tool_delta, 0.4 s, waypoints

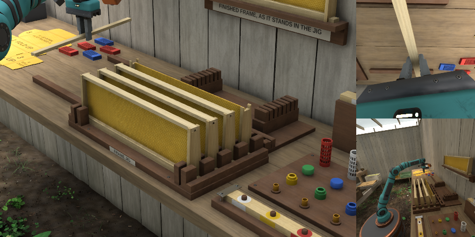R -314 582 1868, 0 100 0, -81 0 58, 18. Base. Camera 1550, -1 43 90, 100 2 0

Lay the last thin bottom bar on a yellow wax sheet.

R548348462500500449482 B500500500
